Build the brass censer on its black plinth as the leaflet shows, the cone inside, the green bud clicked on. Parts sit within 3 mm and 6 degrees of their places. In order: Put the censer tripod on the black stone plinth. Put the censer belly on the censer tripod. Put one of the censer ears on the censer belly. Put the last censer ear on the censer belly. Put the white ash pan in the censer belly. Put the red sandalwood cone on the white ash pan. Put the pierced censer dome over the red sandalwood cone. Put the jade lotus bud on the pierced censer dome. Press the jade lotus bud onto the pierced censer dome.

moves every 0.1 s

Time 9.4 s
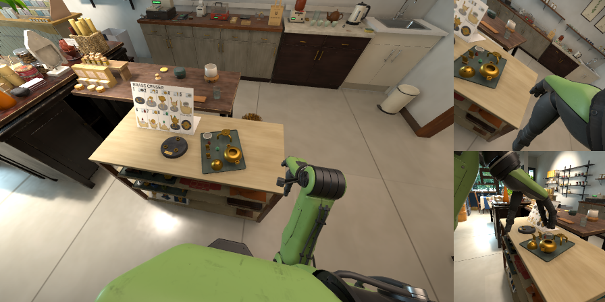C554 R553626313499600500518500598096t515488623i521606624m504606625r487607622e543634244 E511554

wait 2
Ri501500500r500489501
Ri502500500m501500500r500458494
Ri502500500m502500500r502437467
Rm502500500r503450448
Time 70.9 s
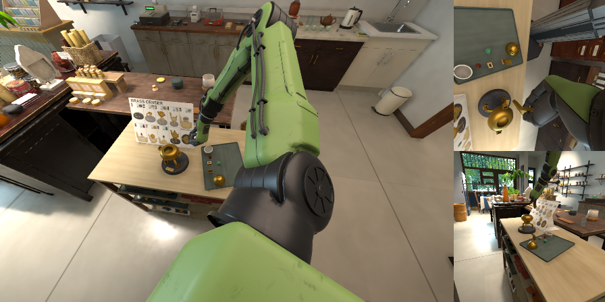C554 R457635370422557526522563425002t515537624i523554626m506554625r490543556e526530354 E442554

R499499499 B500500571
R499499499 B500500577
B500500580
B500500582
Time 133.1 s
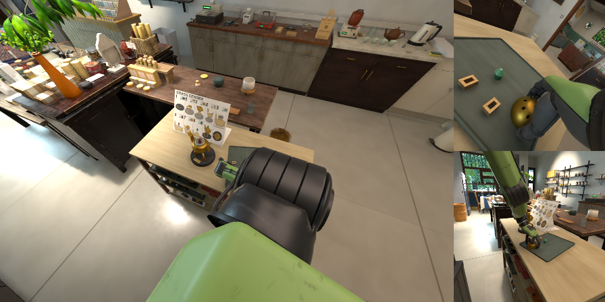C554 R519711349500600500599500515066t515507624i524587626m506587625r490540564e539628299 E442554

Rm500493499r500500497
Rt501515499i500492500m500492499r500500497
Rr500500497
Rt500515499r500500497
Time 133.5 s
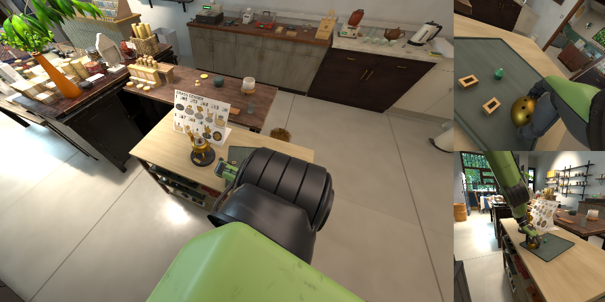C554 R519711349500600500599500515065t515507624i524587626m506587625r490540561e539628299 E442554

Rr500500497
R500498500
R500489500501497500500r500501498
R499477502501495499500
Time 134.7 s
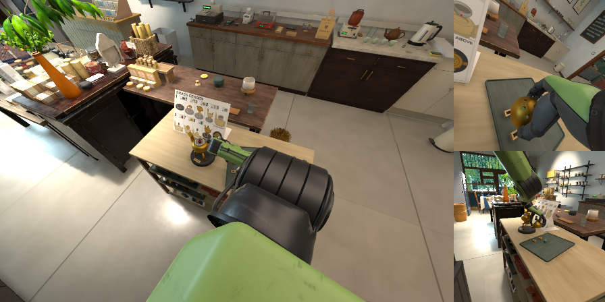C554 R507681376503600500580497560065t515507624i524587626m506587625r490543556e542620313 E442554

R479467539500481498500
R477467538501480498500
R474466536501480498500
R473466533501479498500
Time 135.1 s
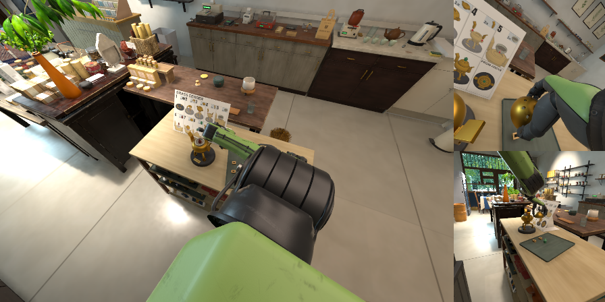C554 R497668391506600502560495580065t515507624i524587626m506587625r490543556e538615322 E442554

R468468529501478499500
R463471525500477499500
R456477518500476500500
R451483510499476501500
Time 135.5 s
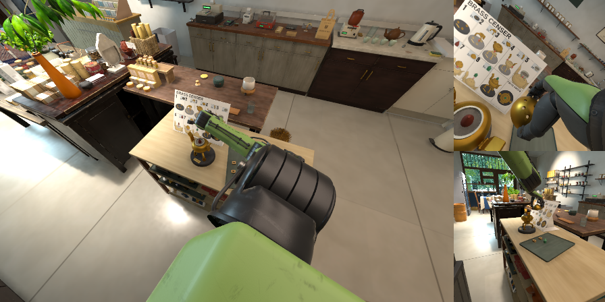C554 R481658401506600504530495595065t515507624i524587626m506587625r490543556e530613327 E442554

R447490499499477502500
R447497492498478502500
R454506489498481502500
R465513490499485502500
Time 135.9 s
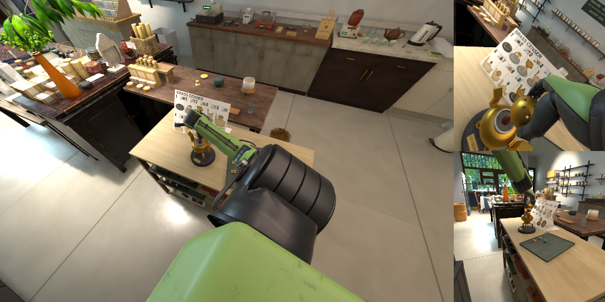C554 R462658399503600502502498600065t515507624i524587626m506587625r490543556e519615326 E442554

R480519493499490502500
R493519497
R499513499
R500505499500500501500
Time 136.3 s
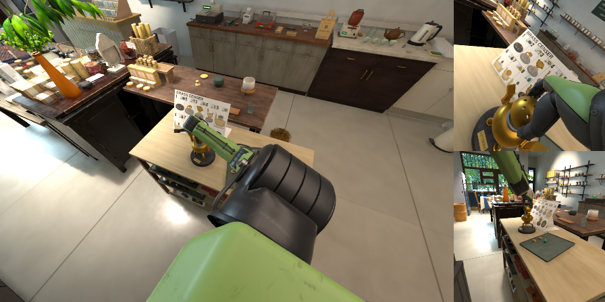C554 R458664398502600501495499600065t515507624i524587626m506587625r490543556e516617324 E442554

hold
hold
hold
R500501499
R501503499499501500500
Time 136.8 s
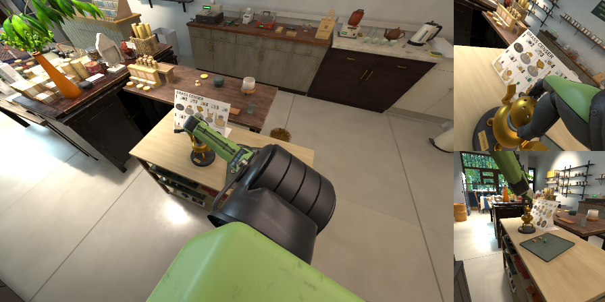C554 R458664397501600502495499600065t515507624i524587626m506587625r490543556e516618323 E442554

R501505499
R500504499
R499505499500499500500
R500505499
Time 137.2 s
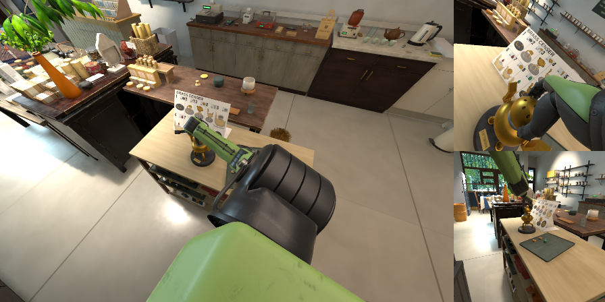C554 R458666397501600500496500600065t515507624i524587626m506587625r490543556e516618323 E442554

R500505500
R500504500
R500504500500500500500
R500505499500500500500
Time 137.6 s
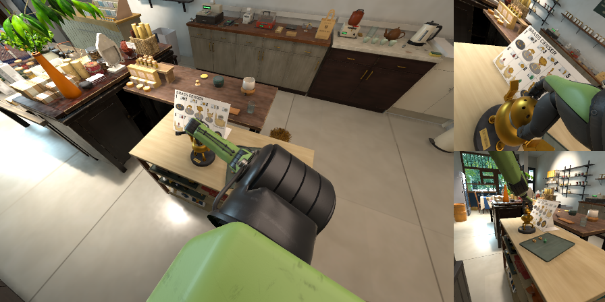C554 R458669397501600500495500600065t515507624i524587626m506587625r490543556e515618323 E442554

R500505499
R500505499
R500505500500500500500
R500505500
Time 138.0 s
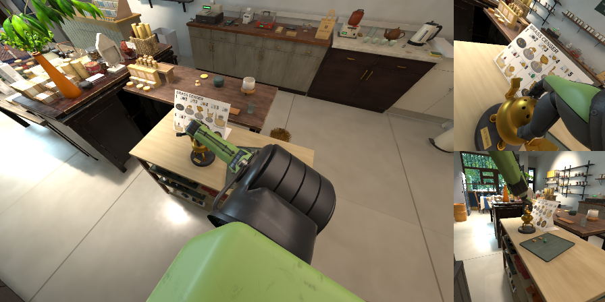C554 R458671397501600500495500600065t515507624i524587626m506587625r490543556e515619322 E442554

R499504500500499500500
R499504500
R500505499
R500504499
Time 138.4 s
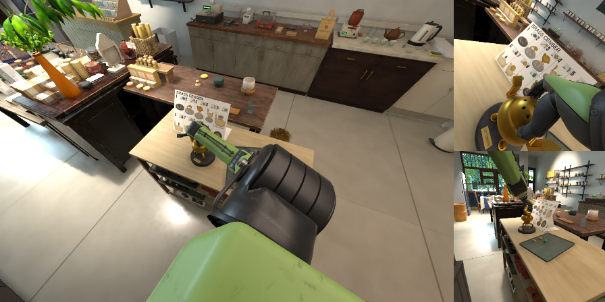C554 R458673397501600499494501600065t515507624i524587626m506587625r490543556e514619322 E442554

R500503499
R500500500500500500500
Rt502515500
hold
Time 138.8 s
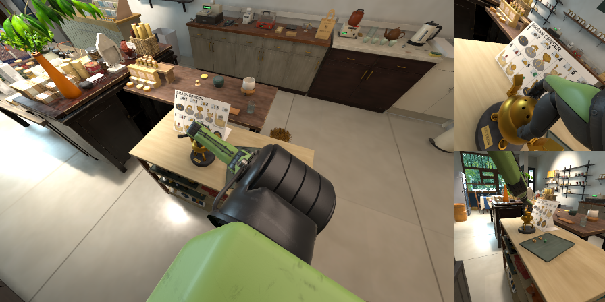C554 R458674397500600499494501600065t515507624i524587626m506587625r490543556e514619322 E442554

R499500500t501511500i499494500m500494499
Rt500504500i500498500m500498500
Rt499500500i500501500m500501500
R500500499t499498500i500502500m500503500
Rt499497500i500504500m500504500
Rt499496500i500504500m500504500
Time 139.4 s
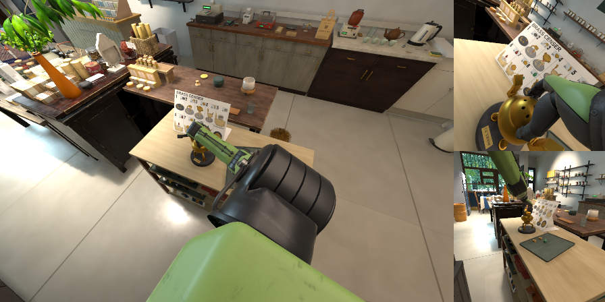C554 R458674397500600499494501600070t515504625i524589626m506590625r490543556e514619322 E442554

Rt500495500i500505500m500504500r500498504
Ri500503500r500497506
R500499500r500497507
R500492500500501500500r500499506
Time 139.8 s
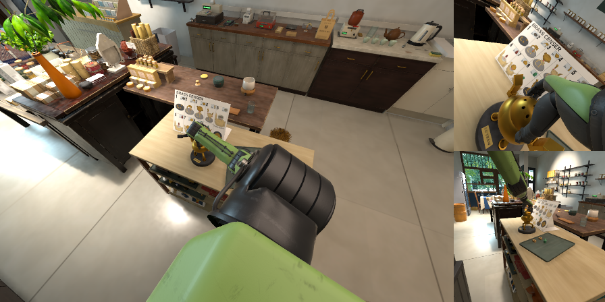C554 R458674397500600499494501600079t515500625i524594626m507594625r490540562e514619322 E442554

R500484500501502500500
R500475500501502499500
R500469499501502499500
R499467499502501499500r500500501
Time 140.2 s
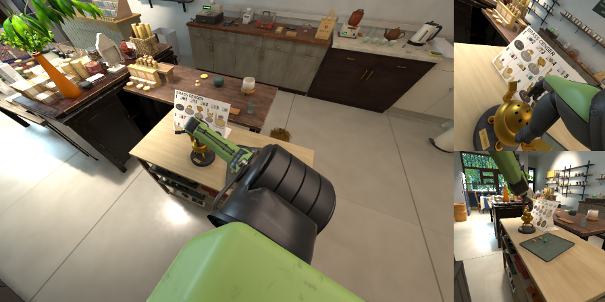C554 R458665397501600501496499600079t515499625i524594626m507594625r490540565e516618323 E442554

R499471499502500498500
R499477500
R499483500501500499500
R499491500
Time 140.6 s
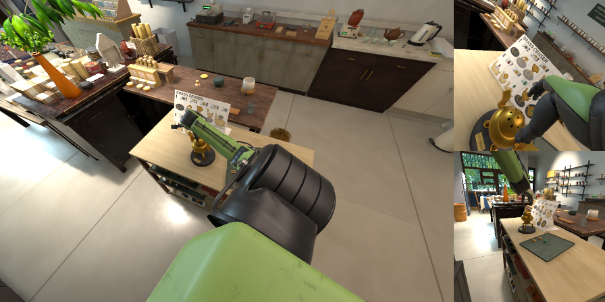C554 R458656397503600503497497600079t515499625i524594626m507594625r490540566e516616325 E442554

R500497499
hold
hold
R508503495500500497500t500503500i500497500m500496500
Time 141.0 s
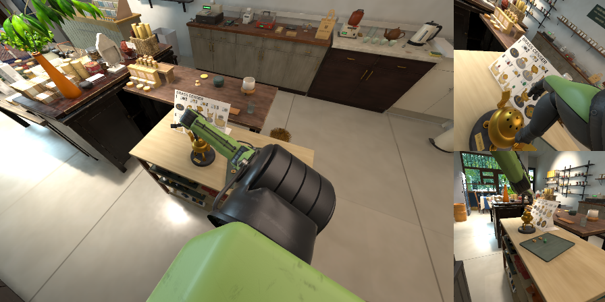C554 R458654397503600503497497600079t515499625i524594626m507594625r490540566e516616325 E442554

R519507489499500495500t500511500i500489500m500488500
R531511483500500493500i500489500m500488500
R539513480501500493500t500510500i500489500m500488500
R545518481502500493500t500510500i500489500m500488500
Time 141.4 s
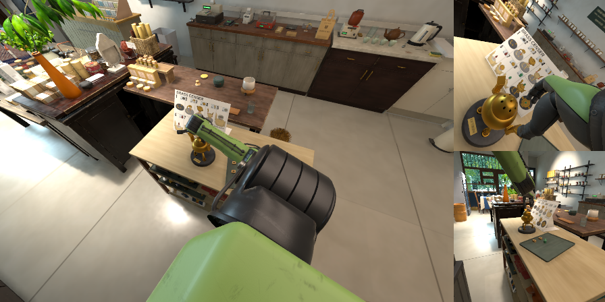C554 R468658392510599503496497600059t515509625i524583626m506582625r490540566e527617323 E442554

R546523484502500495500t500510500i500488500m500489500
R545527488503499497500t500509500i500494500m500495500
R544530491503499499500t500500499
R544532491502499502500t500504499i500496499m500496499r500500499
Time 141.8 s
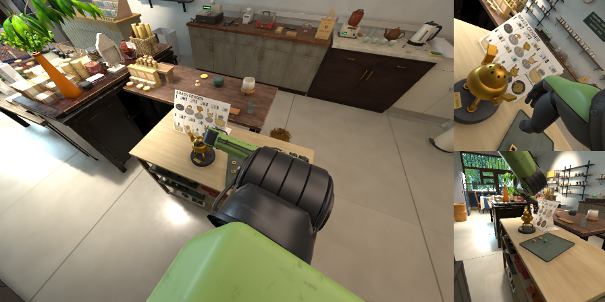C554 R489669386516598508495493600037t515520625i524572626m506572625r490540566e546615319 E442554

R544532490502500504500t500503500i500497500m500498500r500501500
R544531489501500505500i500498500
R545530489499499506500t500502500i500499500m500499500
R545529488498499506500i500501500m500501500
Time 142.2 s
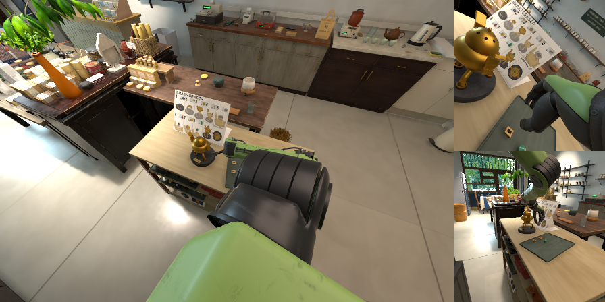C554 R504680382511599509495491600032t515523624i524569626m506569625r490541566e562608315 E442554

R546528488497500507500r500499500
R542526489496500507500i500501500m500501500
R535524490496500505500
R521523494497501503500
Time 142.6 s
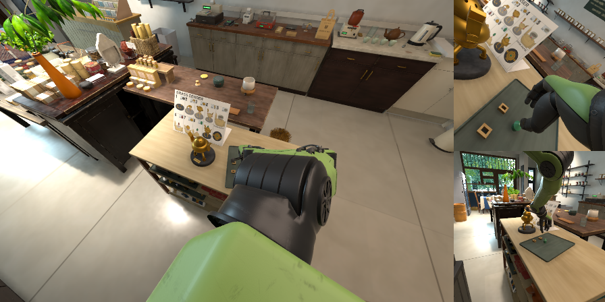C554 R523692377501600504495496600031t515524624i524570625m506570625r490540566e571601313 E442554

R508521498498501501500
R500513500
hold
R499500500
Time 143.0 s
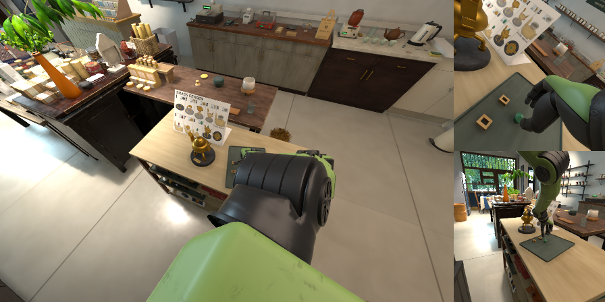C554 R525698376500600503496497600031t515524624i524570625m506570625r490540566e569605310 E442554

hold
R500500500
R500504500
R500509500
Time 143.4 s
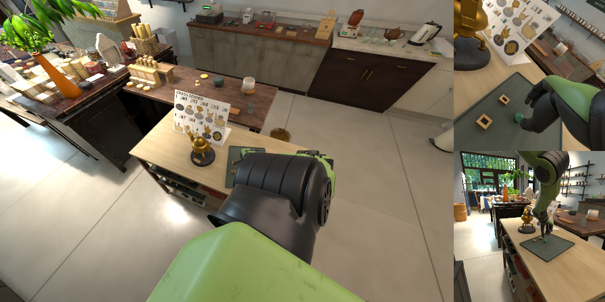C554 R525699377500600502496498600031t515524624i524570625m506570625r490540566e569606310 E442554

R500516500499499500500
R500519500
R500520500499499499500
R500518500
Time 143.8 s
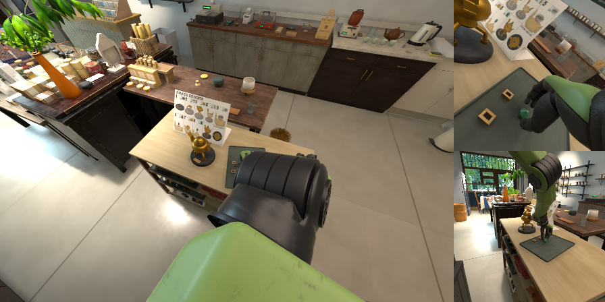C554 R525706376500600501495499600031t515524624i524570625m506570625r490540566e564611308 E442554

R500514500499500500500
R500509500
R500505500
hold
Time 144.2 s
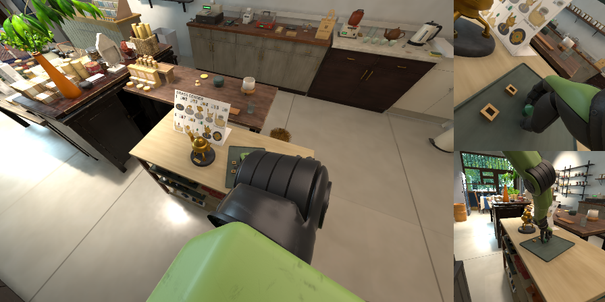C554 R525711376500600500495500600031t515524624i524570625m506570625r490540566e561614307 E442554

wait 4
R500499501
hold
hold
hold
Rt500504500i500495500m500495500
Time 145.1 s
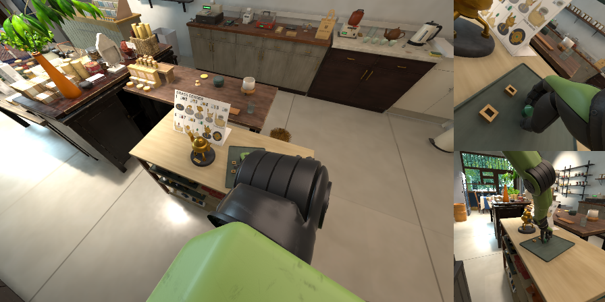C554 R525711377500600500495500600031t515524624i524570625m506570625r490540566e561614307 E442554

hold
Rt500504500i500495500m500495500
Rt500503500i500495500m500495500
Rt499503500i500495500m500495500
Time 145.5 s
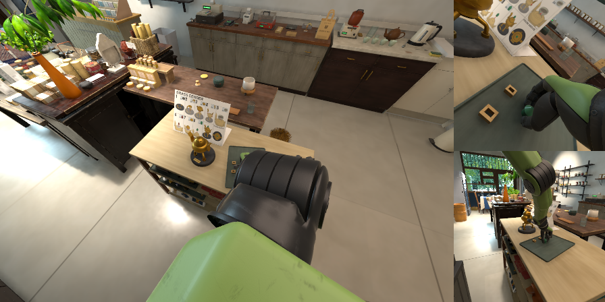C554 R525711377500600500495500600022t516528624i524565625m506565625r490540566e560614307 E442554

Rt499503500i500495500m500495500
Rt500504500i500494500m500495500
Rt500499500i500494500m500499500
Rt500503499i499498499m500498499
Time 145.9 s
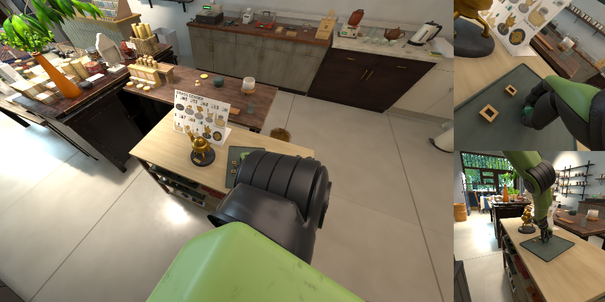C554 R525711377500600500495500600015t515529625i524559626m507560626r490540566e560614307 E442554

Rt501510497i499497498m499496497r500501498
Rt502515496i499497498m499495497r500500497
Rt501511497m500496498r500500497
Ri499495499r500500497
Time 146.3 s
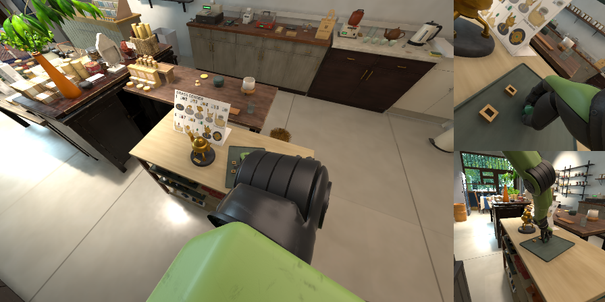C554 R525711377500600500495500600013t515531624i524559625m506560625r490540563e561614307 E442554

Ri499494498m500495498r500500497
Rr500500497
Rr500500497
Rt501510497m500494498r500501497
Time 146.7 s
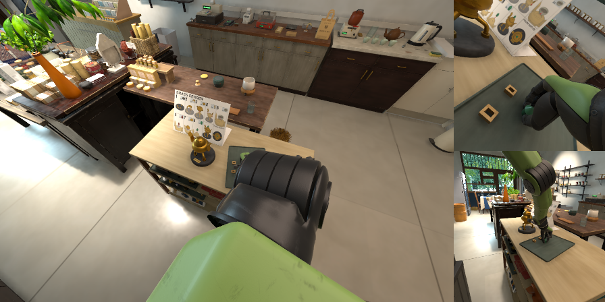C554 R525711377500600500495500600013t515531624i524558625m506560625r490540560e560614307 E442554

R500494500
R501484500501500500500r500501498
R496473503502501500500
R487466507503502499500t501511497i498495498r500501499
